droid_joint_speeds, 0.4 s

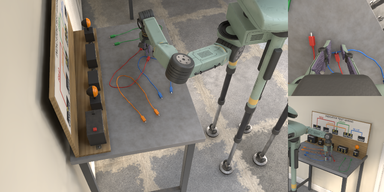R joints -39 107 83 123 66 81 -132, 561 -194 864, -8 -10 -99, -74 67 -1, 28. Torso joints 587. Base. Camera 763 974 1963, -8 -62 -78, -98 17 -3

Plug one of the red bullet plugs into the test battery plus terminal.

[-0.21, -0.01, 0.02, -0.04, 0.01, 0.00, 0.00, 0.76, 0.000, 0.000, 0.000, 0.000]
